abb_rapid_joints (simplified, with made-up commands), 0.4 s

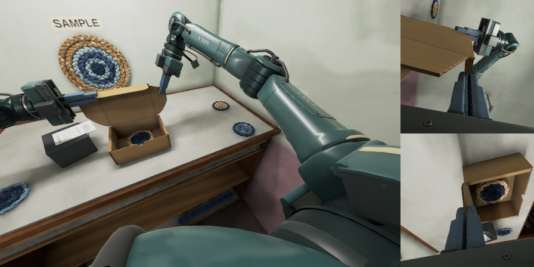R joints 97 21 -75 46 -73 95 -61, 612 -124 176, 0 46 -89, -100 -1 0, 2. L joints 90 40 -93 68 3 62 -1, 575 81 211, 0 -100 0, 5 0 100, 2. Torso joints 239. Base. Camera 104 -37 394, 67 -33 -66, -44 -90 0
T_ROB_R: MoveAbsJ [96.9,20.9,-74.7,46.0,-72.9,94.8,-60.9], v10, fine, tool0;
T_ROB_R: g_MoveTo 2.3;
T_ROB_L: MoveAbsJ [89.5,39.6,-93.4,67.6,2.7,62.3,-0.9], v10, fine, tool0;
T_ROB_L: g_MoveTo 2.4;
Set_torso [238.5];
Set_base [0.0,0.0,0.0];

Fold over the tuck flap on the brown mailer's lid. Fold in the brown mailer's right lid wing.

T_ROB_R: MoveAbsJ [96.6,20.9,-74.3,45.9,-73.3,94.9,-60.8], v10, fine, tool0;
T_ROB_R: g_MoveTo 4.3;
T_ROB_L: MoveAbsJ [85.8,39.4,-88.9,67.0,-1.4,62.4,-17.1], v50, fine, tool0;
T_ROB_L: g_MoveTo 4.6;
Set_torso [239.9];
Set_base [0.1,0.0,0.0];
